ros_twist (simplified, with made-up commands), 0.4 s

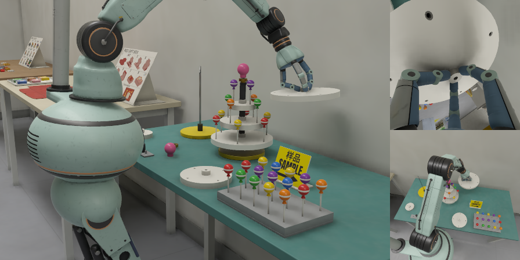R 611 -217 258, 23 -46 -86, 39 -76 52, 20, tips 0 -18 134, 18 6 144, -17 7 144. Base. Camera -503 -1315 499, 51 82 -24, 85 -53 0

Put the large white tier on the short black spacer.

twist: {linear: {x: 0.016, y: 0.173, z: 0.230}, angular: {x: 0.06, y: 0.02, z: 0.19}}
gripper: {position: 0.005}
thumb: {thumb_x: 0.000, thumb_y: 0.000, thumb_z: 0.000}
index: {index_x: 0.000, index_y: 0.000, index_z: 0.000}
middle: {middle_x: 0.000, middle_y: 0.000, middle_z: 0.000}
cmd_vel: {linear: {x: 0.000, y: 0.000}, angular: {z: 0.000}}
